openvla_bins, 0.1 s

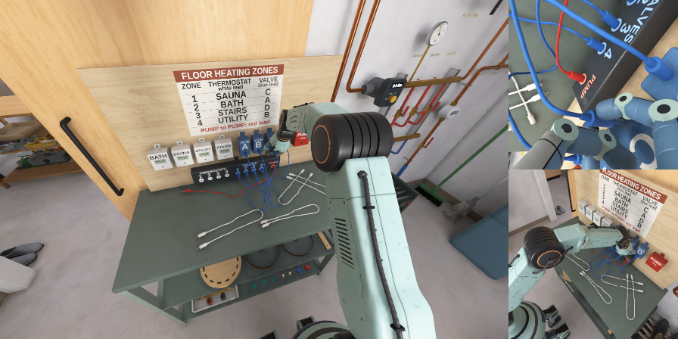R 102 -78 852, -13 41 90, -28 -89 36, 21, tips 0 28 99, 13 5 134, -13 4 134. Base. Camera 685, 0 -75 -66

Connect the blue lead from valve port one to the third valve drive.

128 127 130 128 128 128 11 128 128 128 128 128 128 128 128 128 128 128 128
